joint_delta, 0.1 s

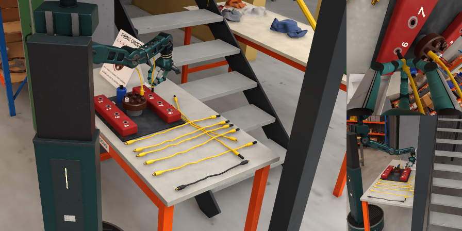R joints 36 61 41 -2 -91 -159, 524 -297 987, -24 42 -87, -48 73 49, 10, tips 0 -11 151, 12 7 151, -13 8 152. Torso joints 707. Base. Camera -1489 -390 1952, 87 -1 -50, 2 -100 6

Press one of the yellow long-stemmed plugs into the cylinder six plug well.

R503505476521502495510t500523485i470483476m533481474 B500500500
